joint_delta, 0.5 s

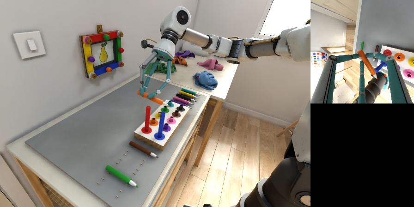R joints 55 48 -50 105 -84 76 -24, 484 -30 239, 1 65 -76, -34 -72 -61, 20, tips 0 -16 199, 16 9 200, -13 7 199. Torso joints 369. Base. Camera 234 390 529, 37 -75 -56, -86 -50 9

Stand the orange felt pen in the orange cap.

R278584638487683369105485t500502500i494496498m504499499 B500500500
